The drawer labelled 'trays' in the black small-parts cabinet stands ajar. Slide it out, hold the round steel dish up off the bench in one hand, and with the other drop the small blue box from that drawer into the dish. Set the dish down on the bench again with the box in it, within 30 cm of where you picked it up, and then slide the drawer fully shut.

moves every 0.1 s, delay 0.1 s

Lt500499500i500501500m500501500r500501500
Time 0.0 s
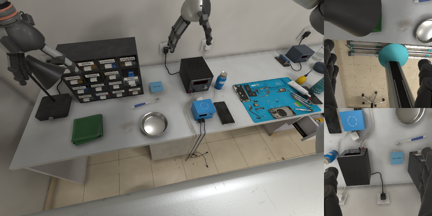C555 R528572376500600500402500482126t500425645i523574647m500574647r477574647e598526333 L415572335500600500598500518126t500576645i523426647m500426647r477426647e360526274

R500506498500500501500t500506500i500494500m500494500r500494500 L504501500500495500500t500494500i500506500m500506500r500506500
R499514494499500503500t500511500i500489500m500489500r500489500 L510504500501487499500t500488500i500512500m500512500r500512500
R499526489499500505500t500511500i500489500m500489500r500489500 L518507500502477497500t500489500i500511500m500511500r500511500
R499538484499500507500t500509499i500490499m500490499r500490499 L526510501503467496500t500490500i500511500m500511500r500511500
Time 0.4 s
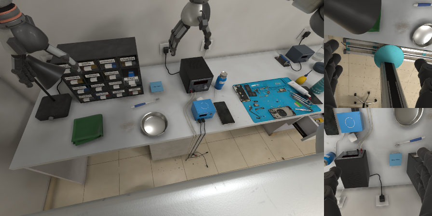C555 R527576374497600499402497482115t500432646i523565647m500565647r477565647e600528333 L418573335501600501595499532115t500568645i523435647m500435647r477435647e361526274

R499546481498500510500t500507499i500489499m500489499r500489499 L531512501504460496500t500493500i500511500m500511500r500511500
R499551479498500511500t500506500i500489500m500489500r500489500 L534513501504457496500t500494500i500511500m500511500r500511500e509493510
R498553477498500511500t500506500i500488500m500488500r500488500 L534514503504455495500t500494500i500511500m500511500r500511500
R498554477498500511500t500507500i500487500m500487500r500487500 L534515507504454495500t500493500i500504500m500504500r500504500
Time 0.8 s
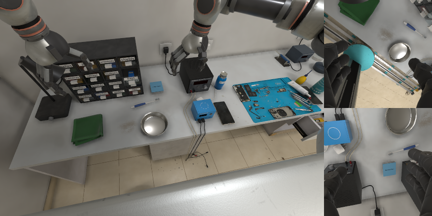C555 R526600364481598497403481482092t500441645i523551647m500551647r477551647e611543330 L433579336504599510552489585091t500558646i523450647m500450647r477450647e365524280

R497554477498500511500t500508500i500488500m500488500r500488500 L532518513504455494500t500492499i500504500m500504500r500504500
R497554478498500511500t500509500i500488500m500488500r500488500 L531520520503455493500t500491499i500503500m500503500r500503500
R497553479498500512500t500510499i500495500m500495500r500495500e515531487 L530523527503455491500t500499500
R495553481498500512500t500510500i500495500m500495500r500495500e513530487 L528525533503455489500t500490500i500508499m500508499r500508499
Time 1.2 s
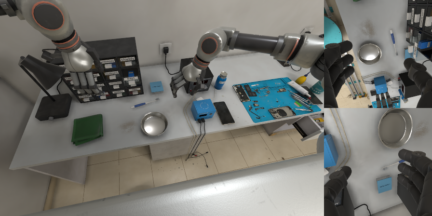C555 R524624354465594494408465483070t500450645i523537647m500537647r477537647e619558324 L447588344504598518486483597079t500551645i523454647m500454647r477454647e374524291

R492550485498500508500t500511500i500496500m500496500r500496500e504527493 L527527538503456488500t500498500i500501500m500501500r500501500
R489545489499500504500t500511500e494523500 L525528543503458488500t500492500i500503500m500503500r500503500
R486542492t500501500i500499500m500499500r500499500 L523530547503459488500t500500499i500497500m500497500r500497500
R484539495t500508499i500495499m500495499r500495499 L522530548503459488500i500498500m500498500
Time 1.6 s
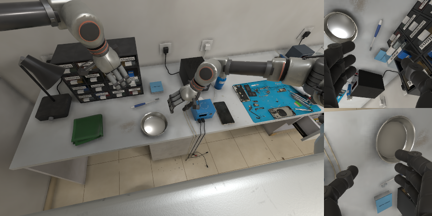C555 R520642349458591492411458484057t500460645i523534647m500534647r477534647e619566323 L457599360507597525433486573072t500546645i523457647m500457647r477457647e383528299

R485532497t500503500i500499500m500499500r500499500 L521528545503463489500e533515522
R490523498t500504500i500498500m500498500r500498500 L518524540503467491500t500501500
R495513499t500511498i500496499m500496499r500496499 L514518531503474493500
R498504499t500502500i500501500m500501500r500501500 L509513520502482495500
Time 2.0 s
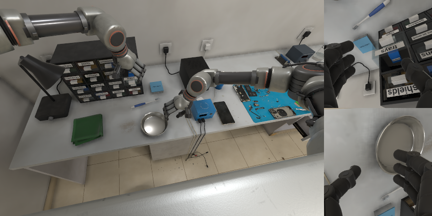C555 R515654347458591492411458484051t500463645i523532646m500532646r477532646e613573325 L466610379506595531404497528074t500547645i523455647m500455647r477455646e398535309

L504507511502490497500
Rt500497501 L501502505
hold
hold
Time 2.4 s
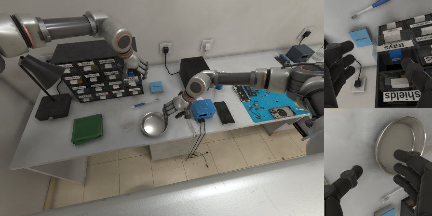C555 R515655347458591492411458484049t500466645i523533646m500533646r477533646e612574326 L468613383506594534401500516075t500547645i523455647m500455647r477455646e403538312

R500501501t500501500 L500501500
R497507501t500507500i500494500m500494500r500494500 L500508503
R493513501t500512500i500489500m500489500r500489500 L500516507
R491518501t500505499i500496500m500496500r500496500 L500521509
R490520501t500508498i500496500m500496500r500496500 L500521508
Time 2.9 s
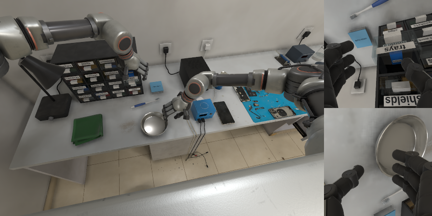C555 R512658348458591492411457484037t500472645i523526646m500526646r477526646e609577326 L468617385505594534401500516075t500547645i523455647m500455647r477455646e405542313

R491519499t500502500 L501514500
R493516499t500504500i500496500m500496500r500496500 L502507490
R494512498t500501500i500499500m500499500r500499500 L503502483
R495510499t500510497i500495499m500495499r500495499 L504501478
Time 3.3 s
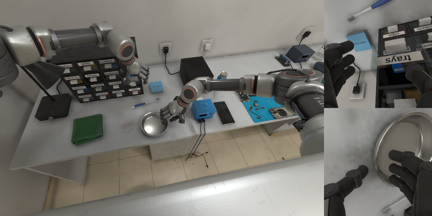C555 R509666348458591492411458484030t500476645i523524646m500524646r477524646e605582327 L469623384506594534401500516075t500548645i523455647m500455647r477455646e404543313

R497506499t500501500i500498500m500498500r500498500 L504502475
R499502500t500503501i500496500m500496500r500496500 L505503473
Rt500501502i500497501m500497501r500497501 L504503476t500499500
Rt500503501i500496500m500496500r500496500 L503501482499499499500t500502500i500497500m500497500r500497500
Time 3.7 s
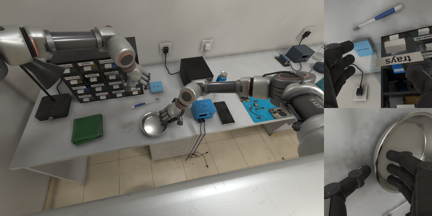C555 R508669347458591492411458484024t500479644i523521646m500521646r477521646e604583327 L471623374505594534401500517075t500548645i523455647m500455647r477455646e402541312

Rt500504500i500496500m500496500r500496500 L501495493497497498500
Rt500505500i500495500m500495500r500495500 L499486503495495497500r500498500
Rt500505500i500495500m500495500r500495500 L497477510493493496500t500502500
Rt500505500i500495500m500495500r500495500 L493474513491491495500t500501500
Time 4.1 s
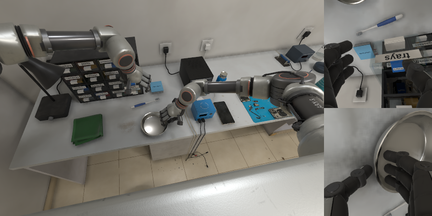C555 R508668347458591492411458484015t500484645i523516647m500516647r477516647e604582327 L471619371506595530401503511079t500549645i523452647m500452647r477452646e401539311

Rt500505500i500495500m500495500r500495500 L485485514490489493500
Rt500505500i500495500m500495500r500495500 L477498514489488493500
Rt500505500i500495500m500495500r500495500 L473505514489488494500
Rt500499500i500495500m500495500r500500499 L475506512490490494500
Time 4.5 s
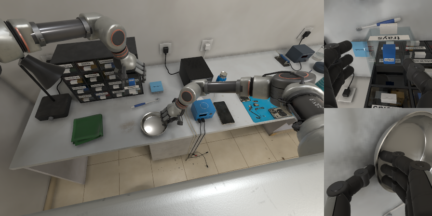C555 R508668347458591492411458484004t500488645i523510647m500510647r477511647e604582327 L464614377512598516401513493080t500550645i523452647m500452647r477452646e398543310

R500495500500500502500t500499500i500499500m500495500 L481505508493492496500
R501489500499500505500t500508497i500497498m500498499r500495498 L488504505496495497500
R501483500499500508500t500519491i500492496m500494496r500490497 L495502503498498499500
R502478500498500509500t500528485i500487494m500489494r500485495
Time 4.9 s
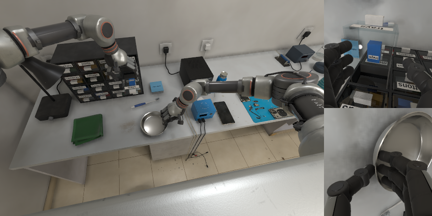C555 R508666347455589492412454484001t500488645i523509647m500506647r477511646e606582326 L457616380516598508403518482080t500550645i523452647m500452647r477452646e397547310

R501472500498500507500t500527484i500485493m500487493r500483493 L500499500
R500469500499500504500r500482492e511486499
R500468500t500525485
R500470499
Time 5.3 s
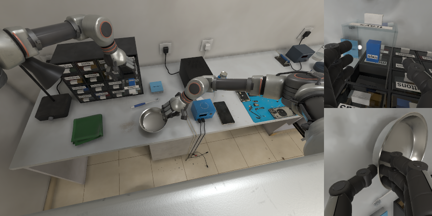C555 R508654348447584490417446485000t500491644i523509646m500506646r477511647e612579324 L456616380516598507403517482080t500550645i523452647m500452647r477452646e397547310

R500477500
R500485500
R500492500
hold
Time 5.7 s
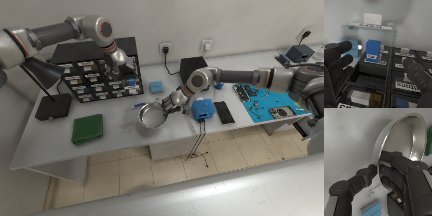C555 R508644347447584490417446485000t500491644i523509646m500506646r477511647e614574324 L456616380516598507403517482080t500550645i523452647m500452647r477452646e397547310

hold
hold
L500507503
L500515506
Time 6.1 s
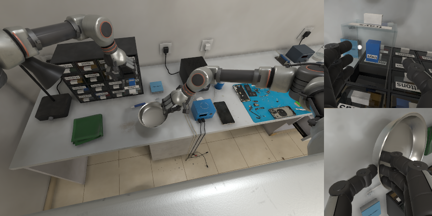C555 R508643347447584490417446485000t500491644i523509646m500506646r477511647e614574325 L456616380516598507403517482080t500550645i523452647m500452647r477452646e397547310

Rt500524486m500487494r500481491 L499521508
L499524509
L499523507
L499520503
